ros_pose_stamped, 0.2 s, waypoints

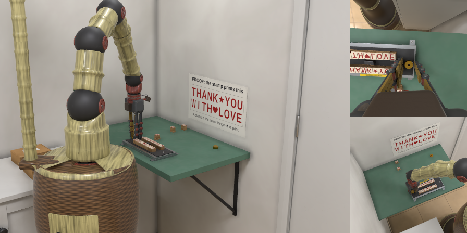R 579 -82 42, 0 0 -100, 69 72 0, 34. Camera -1448 -416 723, 96 7 -28, 7 -100 1
pose: {position: {x: 0.5794, y: -0.0817, z: 0.0422}, orientation: {x: -0.373, y: -0.928, z: 0.001, w: 0.001}}
gripper: {position: 0.0341}

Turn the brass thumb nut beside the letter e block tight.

pose: {position: {x: 0.5793, y: -0.0816, z: 0.0426}, orientation: {x: -0.245, y: -0.970, z: 0.001, w: 0.002}}
gripper: {position: 0.0181}
